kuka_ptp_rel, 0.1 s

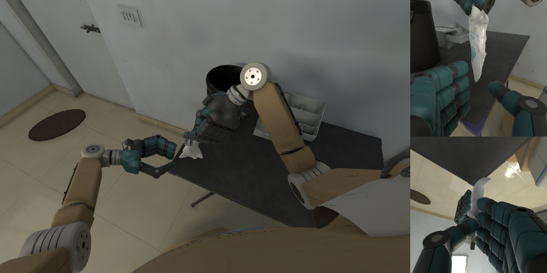R joints 15 20 112 62 -106 -144, 449 -136 982, 6 62 -78, -100 9 -1, 0, tips 0 -13 180, 43 7 184, 14 7 184, -14 7 184, -43 7 184. L joints 27 5 49 78 -93 -18, 471 -15 847, -20 -94 -28, -98 21 0, 35, tips 0 32 180, 43 -30 184, 14 -30 184, -14 -30 184, -43 -30 184. Torso joints 599. Camera 89 -27 1488, 55 -20 -81, -35 -94 0

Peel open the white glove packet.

R: GRIP(0.4)
L: PTP_REL {A1 -0.11, A2 0.57, A3 0.67, A4 0.45, A5 -0.49, A6 0.47}
L: GRIP(39.8)
